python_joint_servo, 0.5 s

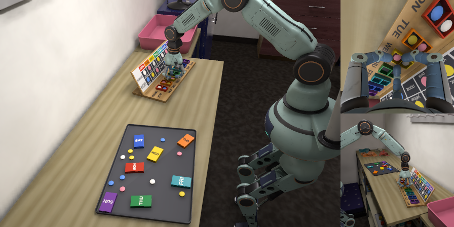R joints 21 46 79 4 45 -19, 546 -217 31, 3 -1 -100, 100 -8 3, 23, tips 0 -20 132, 17 9 132, -17 9 132. Torso joints 272. Base. Camera 305 907 741, 17 -75 -64, -98 -22 0
arm.servo_j([0.366, 0.803, 1.382, 0.075, 0.792, -0.335])
arm.gripper.move(0.023)
arm.move_thumb(0.000, -0.020, 0.132)
arm.move_index(0.017, 0.009, 0.132)
arm.move_middle(-0.017, 0.009, 0.132)
torso.move(0.272)
base.move(0.000, 0.000, 0.000)

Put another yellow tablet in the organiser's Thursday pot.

arm.servo_j([0.315, 0.738, 1.422, 0.061, 0.813, -0.260])
arm.gripper.move(0.021)
arm.move_index(0.016, 0.009, 0.132)
arm.move_middle(-0.016, 0.009, 0.132)
